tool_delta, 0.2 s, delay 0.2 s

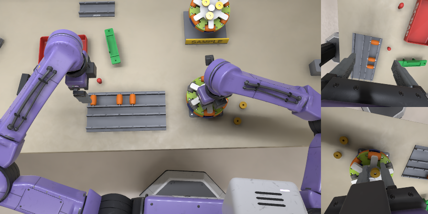R 157 866 274, 0 100 0, -93 0 -37, 32. L -219 788 307, 0 100 0, -3 0 100, 94. Base. Camera 963, 0 96 29, 100 0 0

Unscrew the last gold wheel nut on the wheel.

R496508499500500615500 L500500500 B500500500
